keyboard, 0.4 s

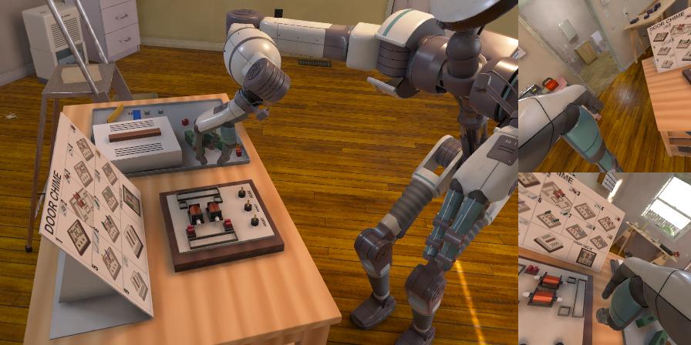R -92 619 940, -6 100 -1, -100 -6 7, 11, tips 21 36 153, 23 80 154, 9 54 92. L 325 437 493, -1 100 0, 72 0 70, 119, tips 22 14 152, 30 -130 154, 6 -130 154. Base. Camera 732, 3 57 82, 100 -5 0

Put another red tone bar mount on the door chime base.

R> a25 r4 w88 e8 l1
